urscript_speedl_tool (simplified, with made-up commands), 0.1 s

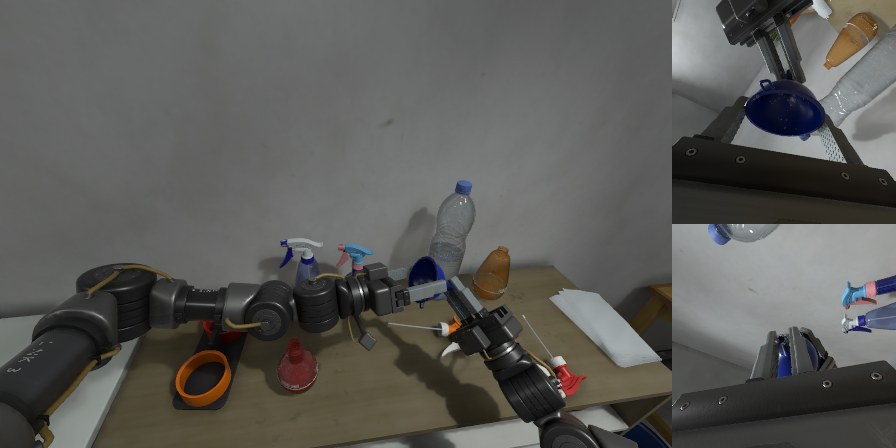R 225 415 401, -50 -45 74, -39 88 28, 15. L 166 388 394, 96 -1 28, -25 43 87, 85. Camera 630, 0 56 83, 100 0 0

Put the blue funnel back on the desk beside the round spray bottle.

right: speedl(in_tool([0.000, 0.000, 0.000, 0.00, 0.00, 0.00]), a=5)
right: rq_move(224)
left: speedl(in_tool([0.000, 0.000, 0.000, 0.00, 0.00, 0.00]), a=5)
left: rq_move(68)
